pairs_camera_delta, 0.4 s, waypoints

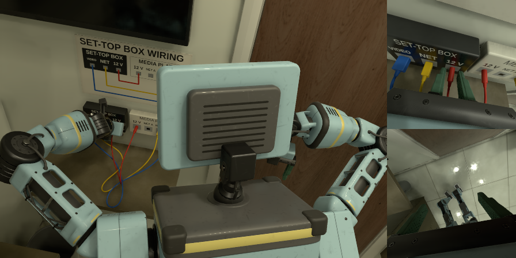R 231 133 1048, -11 74 67, 96 24 -10, 110. L -300 -7 1260, 4 0 100, 98 17 -4, 25. Base. Camera 1010, 11 -74 -66

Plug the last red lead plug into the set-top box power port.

R: position x=+0 y=+0 z=-1 | L: position x=-1 y=+1 z=-19 rotation rx=+0.2 ry=+0.0 rz=+0.0
